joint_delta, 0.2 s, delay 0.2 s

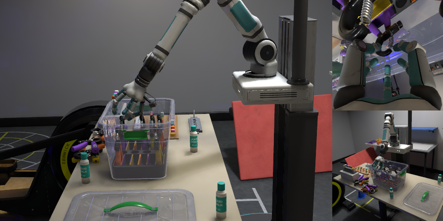R joints -20 29 114 -69 16 82, 654 152 190, 56 -6 -83, 83 6 56, 54, tips 0 -36 146, 32 -11 146, 20 28 146, -20 27 147, -32 -11 147. Torso joints 691. Base. Camera 452 2100 718, 1 -97 -26, -100 0 -3

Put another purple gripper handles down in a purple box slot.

R501483500555506442499t500502500i500500500m500500500r500500500l500500500
